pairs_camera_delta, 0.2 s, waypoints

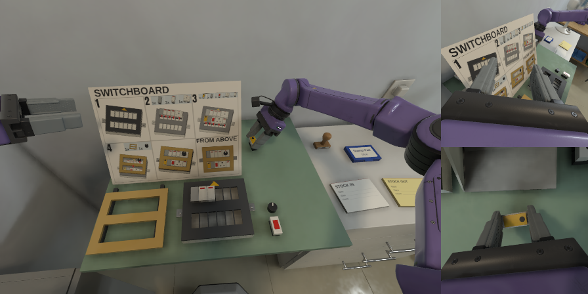R 118 -24 689, -48 66 58, -23 -73 64, 44. L -308 -71 398, 76 -22 61, 61 57 -55, 58. Base. Camera 555, 0 -66 -76

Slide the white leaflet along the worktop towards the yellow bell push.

R: position x=+24 y=-4 z=-47 rotation rx=+0.0 ry=+0.8 rz=+0.9 grip=-10 | L: position x=-24 y=+14 z=+37 rotation rx=-6.5 ry=+2.9 rz=+7.2 grip=-13 | base forward=+0 left=+0 turn_left=+0.0
